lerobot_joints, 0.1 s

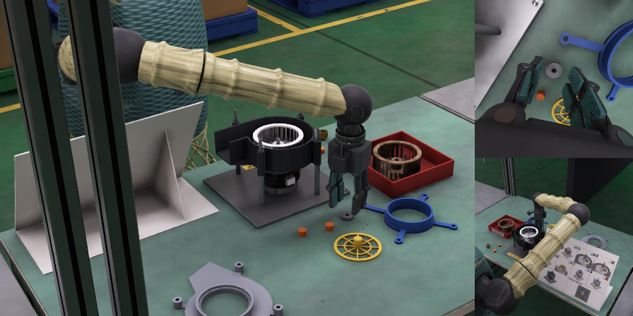R joints 113 21 60 87 -66 -72 -49, 819 -18 48, -1 0 -100, 97 25 -1, 43. Torso joints 508. Base. Camera 1816 -1129 987, -68 55 -49, 65 76 -4
{"j1.pos": 113.1, "j2.pos": 21.1, "j3.pos": 60.3, "j4.pos": 86.5, "j5.pos": -65.9, "j6.pos": -72.4, "j7.pos": -48.9, "grip.pos": 38, "t1.pos": 508.3, "forward.pos": 0.0, "left.pos": 0.0, "turn_left.pos": 0.0}

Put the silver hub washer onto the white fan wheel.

{"j1.pos": 113.1, "j2.pos": 21.1, "j3.pos": 60.2, "j4.pos": 86.7, "j5.pos": -66.0, "j6.pos": -72.1, "j7.pos": -48.8, "grip.pos": 38, "t1.pos": 508.2, "forward.pos": 0.0, "left.pos": 0.0, "turn_left.pos": 0.0}
